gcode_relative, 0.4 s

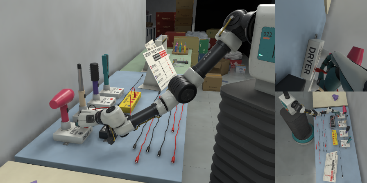R 559 -533 857, -15 -88 -45, 98 -18 4, 0, tips 16 36 106, 18 57 108, 7 45 63, -10 43 55, -22 42 51. Base. Camera 803 469 1379, -44 -83 -34, -89 46 0

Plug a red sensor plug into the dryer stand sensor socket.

G91 G1 X-1.7 Y-0.3 Z-7.9 A0.0 B0.0 C0.0 S0.5
